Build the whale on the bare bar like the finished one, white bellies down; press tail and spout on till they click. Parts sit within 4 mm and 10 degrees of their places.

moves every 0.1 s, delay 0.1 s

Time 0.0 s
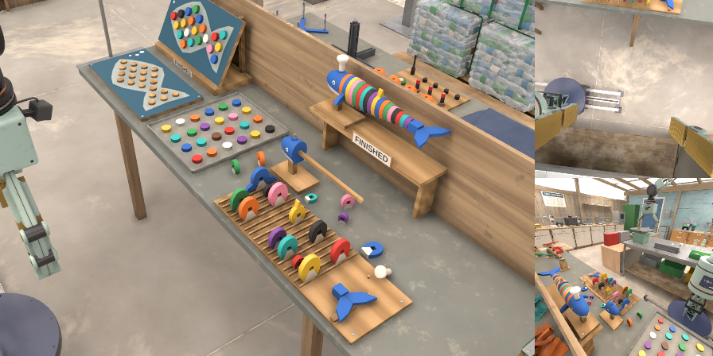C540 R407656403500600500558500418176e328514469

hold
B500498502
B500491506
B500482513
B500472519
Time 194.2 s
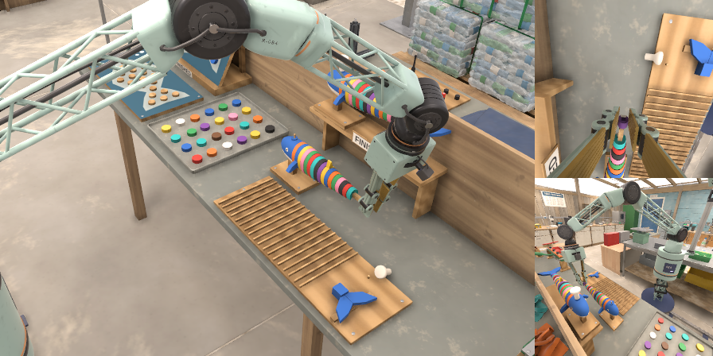C540 R563729503485597521419500442020e475589463

R495500507
R493500510
R490500514
R489500515
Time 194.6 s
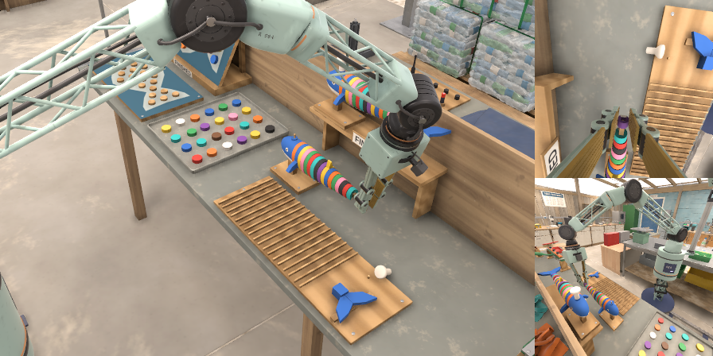C540 R561729507485597521418500442022e474588465

R493500510
hold
R500500500501500501500
hold
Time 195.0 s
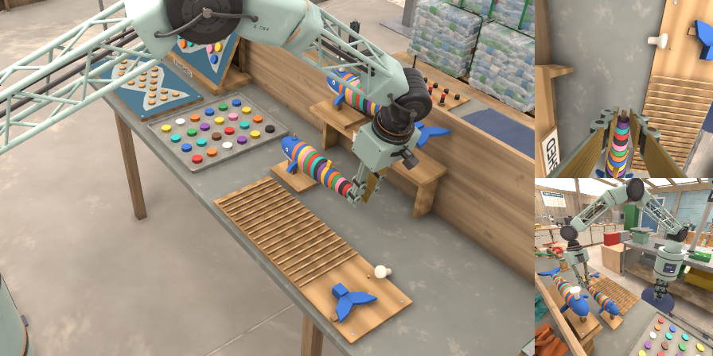C540 R558729511485597520419500442023e472586468

hold
R500499500500500500520
hold
hold
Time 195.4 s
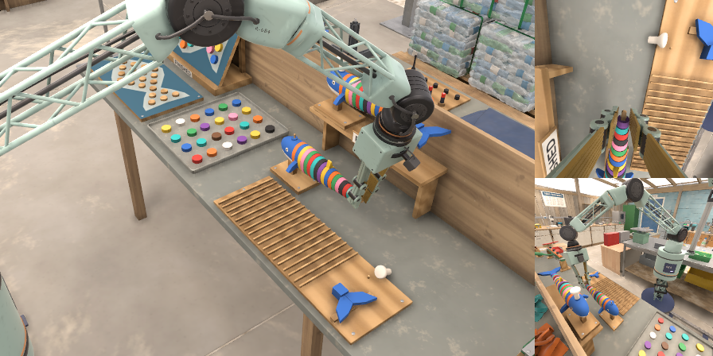C540 R558729511484596521419499442024e473587467

R500497499
R499489495499500499500
R497482489
R494483480497500498500
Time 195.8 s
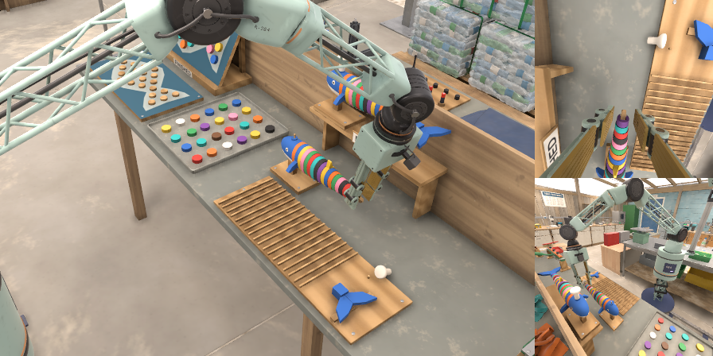C540 R557728510485597521419499442044e472585467

R492493471495500497500
R489501464493500495500
R487506458490500493500
R485511452488500492500
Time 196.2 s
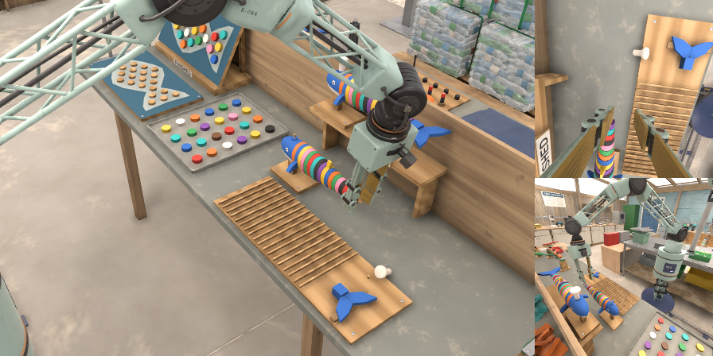C540 R554724499490598516418501442044e467575463

R484514449486499491500
R484516446484500491500
R484516446484500491500
R485517446484500491500
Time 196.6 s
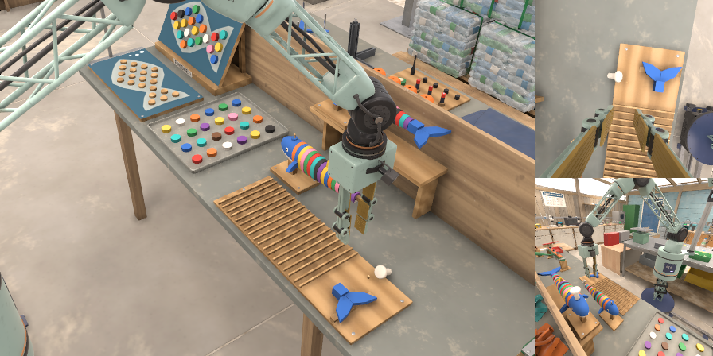C540 R548729478502600500419501442044e461565460

R485519449485500491500
R488522461488500493500
R491521473491500496500
R496514486
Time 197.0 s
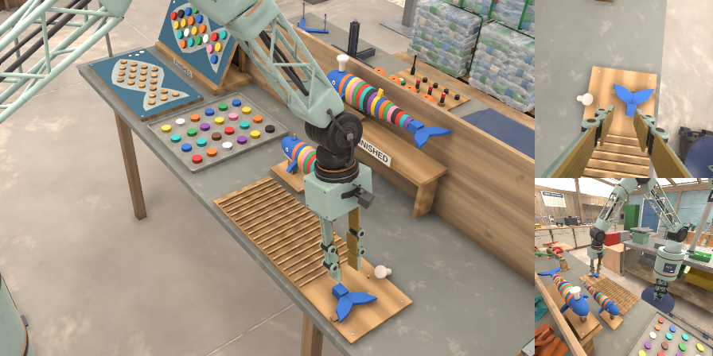C540 R542737458514598483419502442044e459561458

R499506495
R501501500498500500500
hold
R500500500
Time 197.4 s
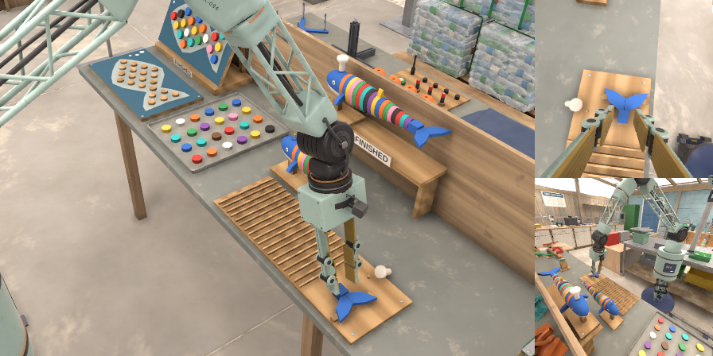C540 R541740455516596479419501442044e460563458

hold
hold
R500513500
R500524499501499501500
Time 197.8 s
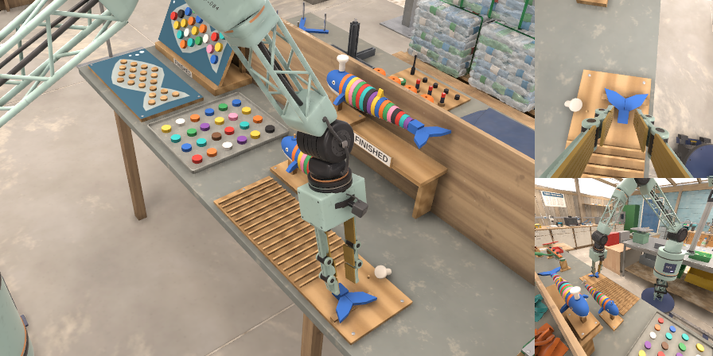C540 R541741455516596478419500442044e460563458

R500522499
hold
hold
hold
